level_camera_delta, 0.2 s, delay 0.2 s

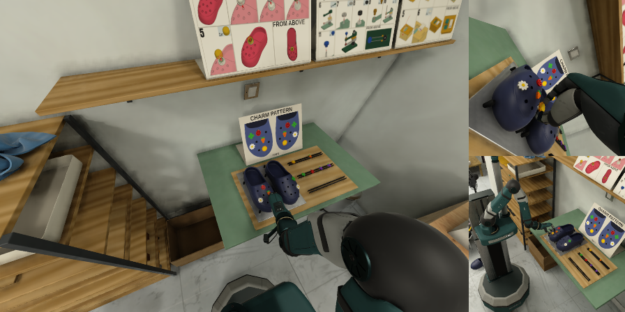R 186 683 303, 23 84 49, -26 -43 86, 11, tips 15 29 125, 15 66 126, 7 44 70. Base. Head 70 50. Camera 1618, 0 77 64, 100 0 0

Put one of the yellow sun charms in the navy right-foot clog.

R497509503500500500489t500503499i500496500m500500501 B500500500
